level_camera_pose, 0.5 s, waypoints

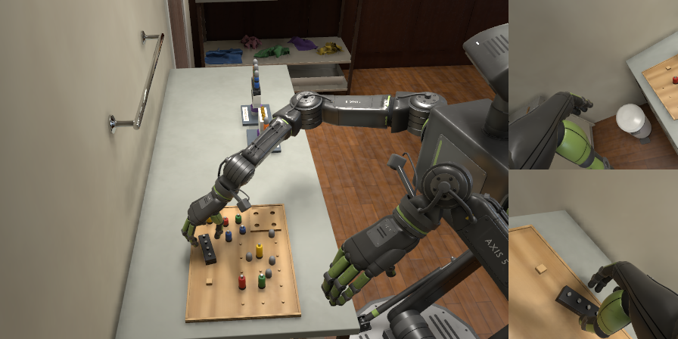R -141 885 848, 0 100 1, -95 0 -32, 45, tips 15 17 124, 24 77 125, 6 77 125, -10 40 66, -21 39 60. L 172 614 489, 0 100 0, 96 0 28, 96, tips 15 12 123, 21 -106 124, 4 -106 125, -13 -107 122, -28 -104 102. Base. Camera 949, -1 61 79, 100 1 0
R465721462500600501405500468045t500500500i500500500m500500500r500500500l500500500 L543653372500600500596500528096t500500500i500500500m500500500r500500500l500500500 B500500500

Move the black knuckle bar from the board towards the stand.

R465730463r500500499l501501499
